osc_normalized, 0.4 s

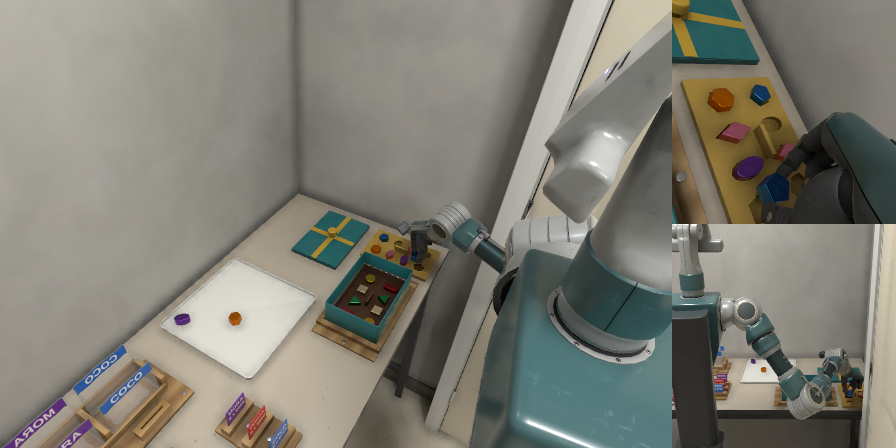R 276 -586 856, 0 -1 -100, 53 -84 0, 12, tips 15 27 124, 15 64 125, 7 44 66, -9 41 58, -22 41 53. Base. Camera 170 287 1628, 29 -72 -63, -92 -40 4

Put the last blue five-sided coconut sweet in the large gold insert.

[-0.064, 0.007, -0.061, 0.001, -0.007, -0.043, 1.00, 0.000, 0.000, 0.000, 0.000, 0.000, 0.000, 0.000, 0.000, 0.000, 0.000, 0.000, 0.000, 0.000, 0.000, 0.000, 0.000, 0.000, 0.000]
